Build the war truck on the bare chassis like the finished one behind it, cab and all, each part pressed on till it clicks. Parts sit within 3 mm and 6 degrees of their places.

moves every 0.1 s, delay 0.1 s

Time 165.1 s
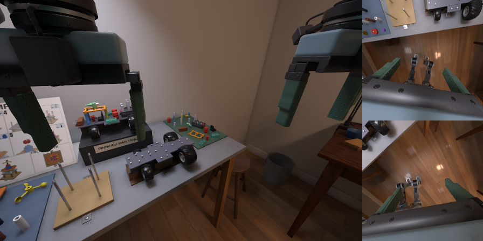C525 R557525303499600499598501521110e613487253 L469525289499600500598501521110e406500255 E488525

hold
R500498500 L500498500e500502503
R500493499e499492497 L500493499e501505508
R500486499e498485495 L500486499e503503511
R500480499e498480495 L500480499501500500500e504496508
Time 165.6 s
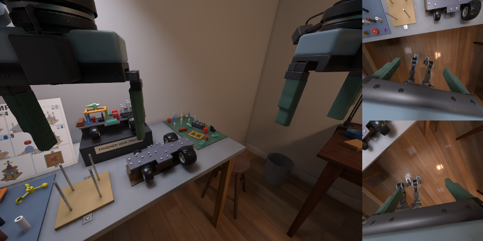C525 R557525304499600499598501521110e612487253 L469525290499600500598501521110e406503257 E488525

R500476499501500500500e497477496 L501476500e505486502
R500475500e497477496 L500475500e504480498
R500476500e497478497 L500476500e503478496
R500479500e497479498 L500479500e503479496
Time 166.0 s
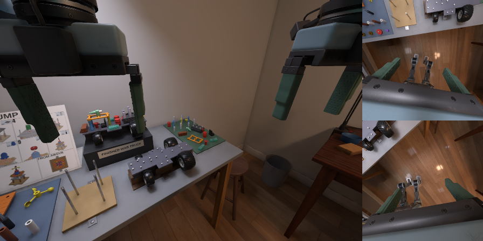C525 R557523306499600500598501521110e610487253 L469523292499600501598500521110e407507261 E488525

R500481500e498480498 L500482500e502481497
R500481500e498480498 L500481500e502480497
R500480500e498480498 L500480500e502480497
R500482500e498480498 L500481500e501481497
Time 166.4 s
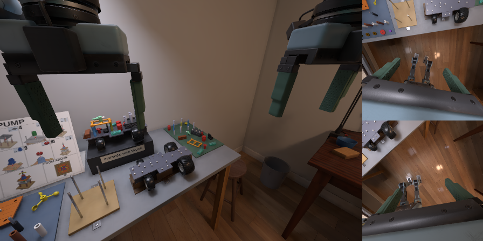C525 R556523308499600500598501521110e609487254 L468523294499600501598500521110e408507262 E488525

R500481500e498480498 L500481500e502480497
R500480500e498480498 L500481500e502480497
R500480500e498480498 L500481500e502481497
R500482501e499480499 L500482501e501481498
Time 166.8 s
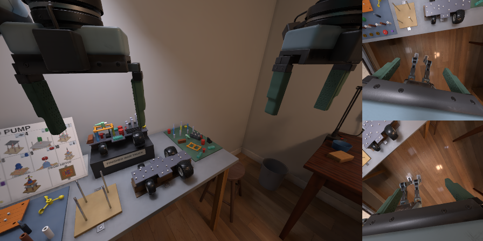C525 R556523310499600500598501521110e607486256 L468523296499600501598500521110e408507263 E488525

R500482501e499479499 L500482501e501481498
R500484501e499479499 L500484501e500481497
R499491501e499483500 L499490501e499486498
R499498501499500500500e500492501 L499497501499500500500e499494500
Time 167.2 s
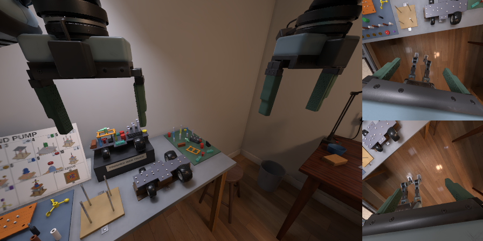C525 R555525314499600500598501521110e606487258 L467525300499600501598500521110e408508265 E488525

L500501501
hold
hold
hold
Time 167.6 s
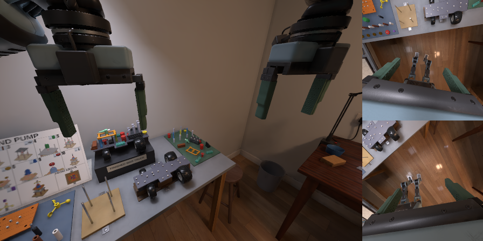C525 R555527315499600499598501521110e606486259 L467527301499600500598501521110e408508265 E488525

hold
B501499502
B503496505
B505492508
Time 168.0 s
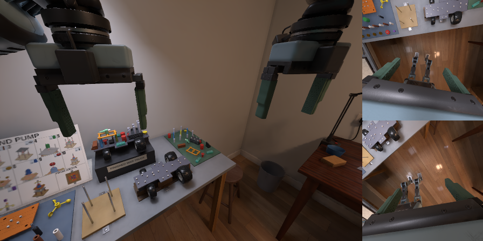C525 R555527315499600499598501521110e606486259 L467527301499600500598501521110e408508265 E488525

B507489511
B509486515
B511482518
B512480521
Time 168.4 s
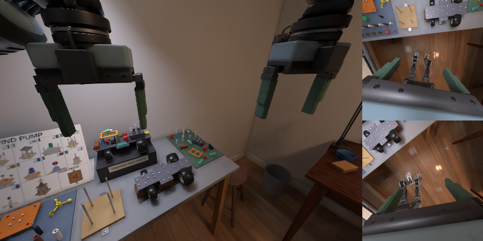C525 R555527315499600499598501521110e606486258 L467527301499600500598501521110e407508265 E488525

B514477524
B516475527
B518473530
B520470532
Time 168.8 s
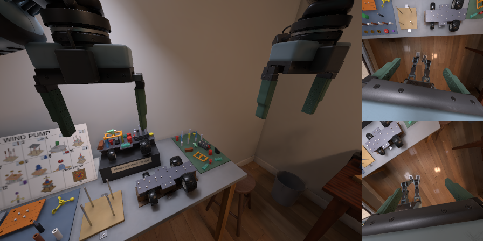C525 R555526315499600499598501521110e605486257 L467527301499600500598501521110e407508265 E488525

B521468534
B522467536
B523466538
B524464539
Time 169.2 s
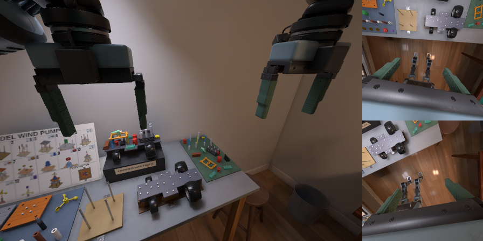C525 R555527315499600499598501521110e606486259 L467527301499600500598501521110e407508265 E488525

B524463539
B524463540
B525463541
L499500500 B525462541
